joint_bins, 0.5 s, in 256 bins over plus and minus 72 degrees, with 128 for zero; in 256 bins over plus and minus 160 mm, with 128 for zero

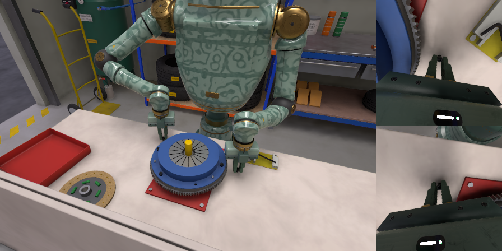R joints 51 49 -97 123 69 -90 89, 268 -188 23, 1 0 -100, -35 94 -1, 12. L joints 10 11 -25 107 64 -138 98, 357 164 29, 0 1 -100, -31 95 1, 12. Torso joints 402. Base. Camera 925 170 642, -75 -27 -60, -33 94 -1

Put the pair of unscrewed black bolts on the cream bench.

128 128 128 128 128 128 128 0 128 129 127 127 126 132 126 0 128 128 128 128
